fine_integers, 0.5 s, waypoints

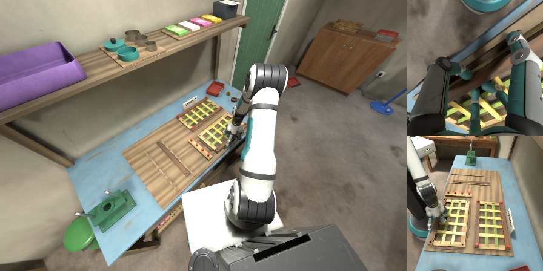R 525 -191 37, -1 2 -100, 88 47 0, 26, tips 0 -21 132, 89 -29 145, 12 17 132, -12 17 132, -89 -29 145. Base. Camera 13 166 881, 56 -16 -82, -27 -96 0
52543,-19055,3703,-16047,-26841,-192,2577,0,-2148,13214,8886,-2867,14483,1212,1667,13250,-1189,1678,13222,-8906,-2878,14500,0,0,0

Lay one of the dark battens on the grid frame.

52529,-19081,3405,-16060,-26833,-195,2930,0,-2356,13240,8897,-2861,14475,1260,1772,13230,-1295,1844,13234,-8890,-2866,14507,-34,43,0
